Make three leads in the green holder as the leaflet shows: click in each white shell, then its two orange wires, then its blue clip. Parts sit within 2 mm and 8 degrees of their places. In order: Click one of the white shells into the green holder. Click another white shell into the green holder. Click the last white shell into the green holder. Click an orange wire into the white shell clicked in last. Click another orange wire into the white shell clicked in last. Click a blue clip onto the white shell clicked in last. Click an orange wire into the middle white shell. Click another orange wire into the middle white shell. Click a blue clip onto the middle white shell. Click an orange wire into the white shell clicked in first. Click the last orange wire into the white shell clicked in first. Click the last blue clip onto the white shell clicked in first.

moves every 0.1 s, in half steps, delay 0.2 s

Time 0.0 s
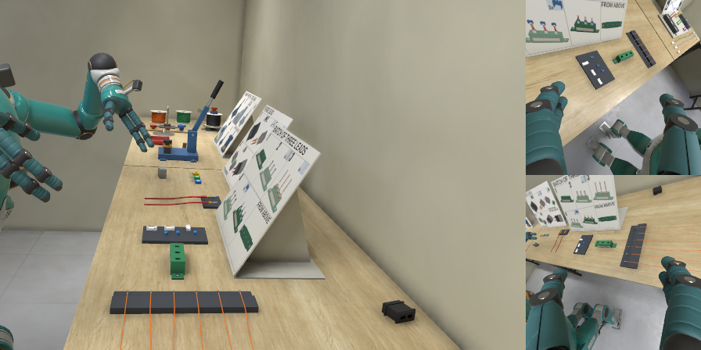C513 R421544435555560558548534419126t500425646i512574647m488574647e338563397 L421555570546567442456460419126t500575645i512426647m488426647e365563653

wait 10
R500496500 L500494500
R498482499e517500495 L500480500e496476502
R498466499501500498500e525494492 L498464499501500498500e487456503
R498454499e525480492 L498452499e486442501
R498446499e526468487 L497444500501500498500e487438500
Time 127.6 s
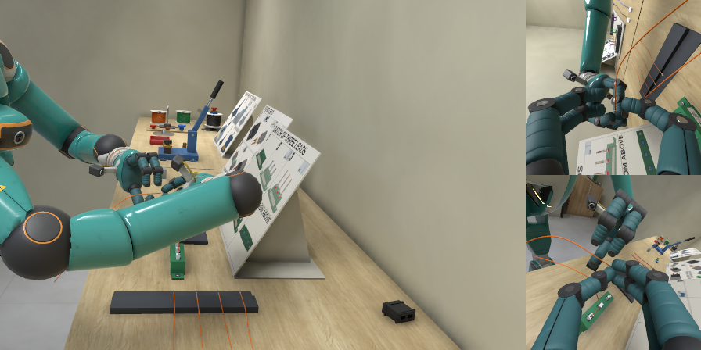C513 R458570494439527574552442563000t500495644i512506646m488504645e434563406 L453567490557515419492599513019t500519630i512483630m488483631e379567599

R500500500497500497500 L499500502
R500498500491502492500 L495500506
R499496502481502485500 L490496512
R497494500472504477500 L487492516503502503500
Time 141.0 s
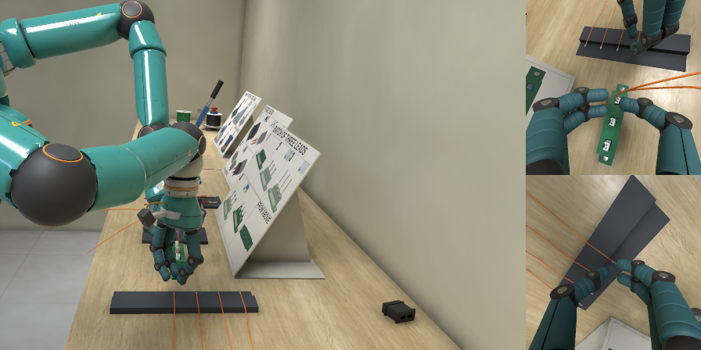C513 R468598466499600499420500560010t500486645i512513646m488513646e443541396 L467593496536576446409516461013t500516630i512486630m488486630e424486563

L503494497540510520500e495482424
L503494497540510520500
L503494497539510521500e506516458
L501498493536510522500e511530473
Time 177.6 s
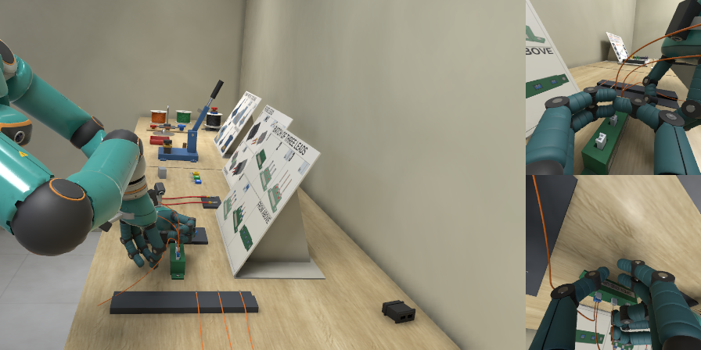C513 R450602490518596522422500563010t500486646i512513647m488513646e440553402 L466592503556500417417502444000t500508629i512495631m488496630e386560600

L500512500t500493496
L500514500
Lt500496498i500504498m500504498
Lt500497499i500503499m500502499
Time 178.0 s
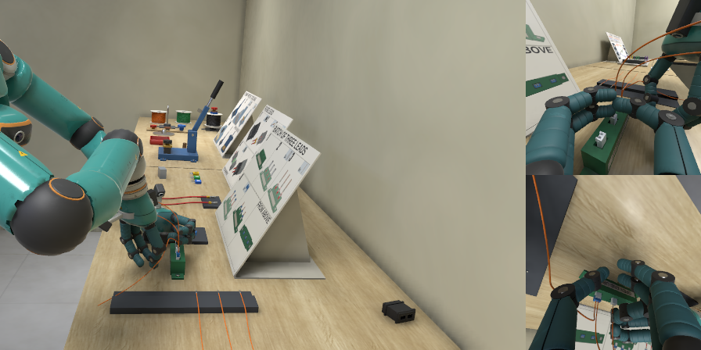C513 R450602490518596522422500563010t500486646i512513647m488513646e440553402 L466593503556500417417503444000t500507629i512496631m488496630e386561599

L502506501
hold
hold
R501488493497500503500 Li500503498
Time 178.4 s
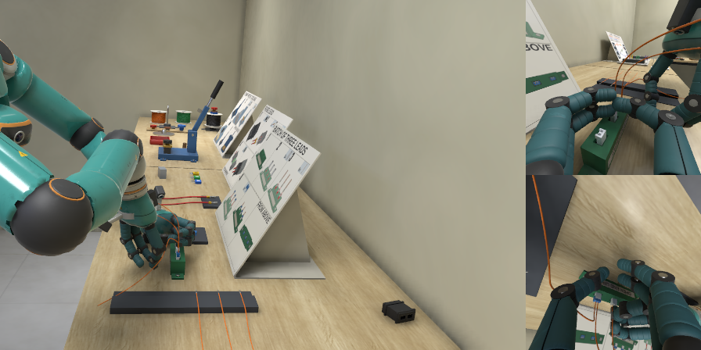C513 R450602490518596522422500563010t500486646i512513647m488513646e439553402 L466594503556500417417502444000t500507629i512495631m488496631e386561599

R503476484495500506500 Lt500500499i500500498m500500499
R520464472490500510500 Lt500504500i500495499m500494500
R540462460486498511500 Lt500508501i500491500m500491500
R565470452484498513500 L500502500506500502500t500508501m500490501
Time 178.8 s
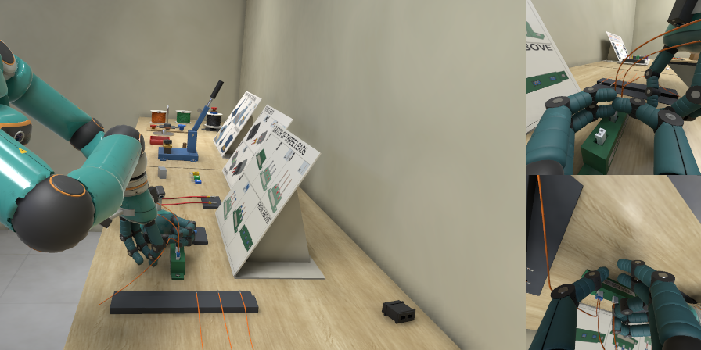C513 R450600488516597520422500563010t500486646i512513647m488513646e440551402 L466594503556500417417502444000t500507629i512495631m488496631e387561599

R583484449483498515500 L499500502512500504500t500505500m500491500
R587502450483498515500 L500494500522502508500m500496500
R579518456484498513500 L500494500532502511500m500499500
R559524465488498508500 L500492500540502514500m500501500
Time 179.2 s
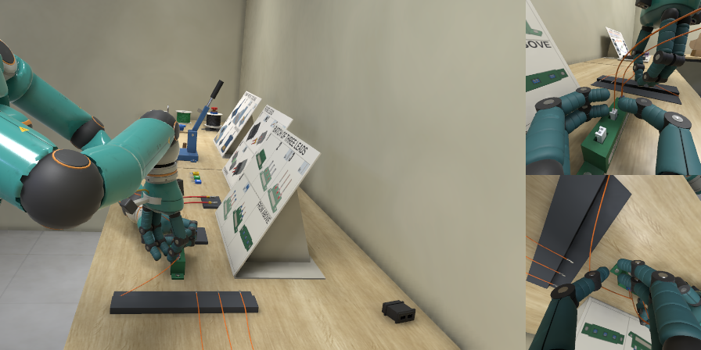C513 R461594480508599510422500562010t500486646i512513647m488513646e444543400 L466595503556503417417503445010t500514630i512488631m488487631e387560600

R540518476492498507500 L500492500541502516500
R520508488 L501492498543504517500
L501492498543506517500
L501490498543506517500
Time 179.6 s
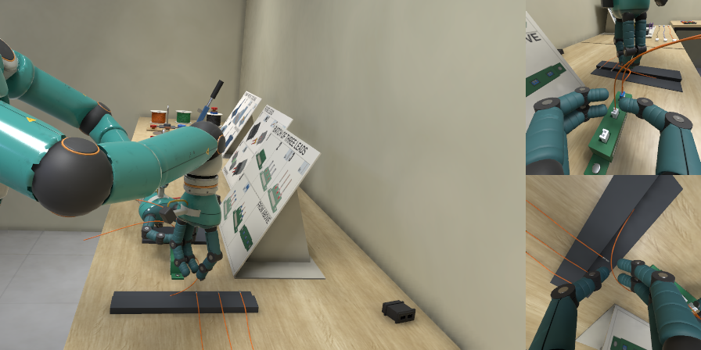C513 R476597471499600500421499561010t500486646i512513647m488513646e445540403 L466594503553528420416509447012t500515629i512486631m488485630e391550603

R500502500 L500494500543506517500
L500494500543508517500
L501492498543508520500e564404449
L503492497543508520500e559412440
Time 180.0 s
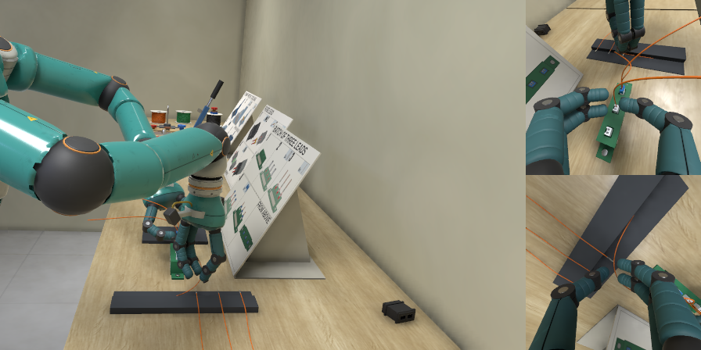C513 R477598470498600499420499561010t500486646i512513647m488513646e446540403 L465593503544561434412514455012t500515629i512486631m488486630e404531601

L501494496542508518500
L501494496540510520500
L500494497541510523500
L501492496541510523500
